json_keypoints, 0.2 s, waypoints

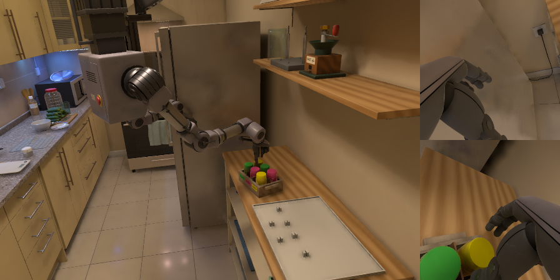R 639 -194 987, 1 -1 -100, 85 52 0, 64, tips 15 7 125, 24 87 126, 5 87 126, -11 40 66, -27 38 59. L 593 425 1005, 0 0 -100, -100 0 0, 96, tips 15 12 123, 26 -105 124, 5 -106 125, -16 -106 122, -40 -102 103. Base. Camera -394 -1203 1699, 54 75 -38, 80 -60 -6
{"right": {"points": [638.2, -192.5, 1107.1, 603.3, -215.8, 987.0, 675.3, -171.7, 987.3], "thumb": [15.1, 7.2, 124.5], "index": [24.1, 86.5, 125.5], "middle": [5.0, 86.9, 125.8], "ring": [-11.3, 40.3, 65.7], "little": [-27.1, 37.8, 59.4]}, "left": {"points": [592.7, 424.7, 1125.3, 534.7, 424.7, 1005.3, 650.7, 424.7, 1005.3], "thumb": [15.0, 12.0, 123.1], "index": [25.9, -105.4, 124.4], "middle": [5.0, -106.2, 125.3], "ring": [-16.1, -106.3, 121.7], "little": [-39.7, -102.0, 103.2]}, "base": [0.0, 0.0, 0.000]}

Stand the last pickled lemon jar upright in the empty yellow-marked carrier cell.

{"right": {"points": [620.4, -193.3, 1137.1, 581.3, -219.1, 1017.0, 661.4, -170.0, 1017.2], "thumb": [15.1, 2.0, 124.4], "index": [24.7, 91.4, 125.5], "middle": [5.0, 91.7, 125.8], "ring": [-11.6, 40.7, 65.4], "little": [-27.1, 37.8, 58.7]}, "left": {"points": [592.7, 424.7, 1125.0, 534.7, 424.6, 1005.0, 650.7, 424.7, 1005.0]}}
